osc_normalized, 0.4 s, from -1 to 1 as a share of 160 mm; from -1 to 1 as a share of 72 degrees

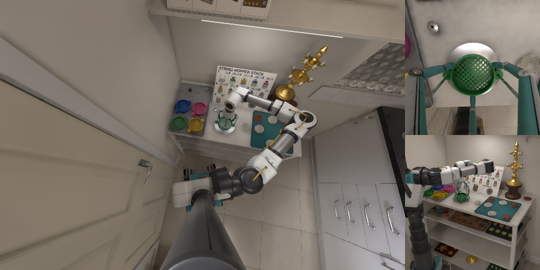R 456 -262 47, 0 0 -100, -79 -61 0, 104, tips 0 -57 199, 51 30 200, -52 31 200. Base. Camera 51 -19 1014, 33 -5 -94, -17 -99 0

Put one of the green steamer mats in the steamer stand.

[0.002, -0.001, -0.036, 0.000, 0.000, 0.000, -0.01, 0.000, -0.127, 0.013, 0.192, 0.098, 0.031, -0.193, 0.100, 0.025, 0.000, 0.000, 0.000]
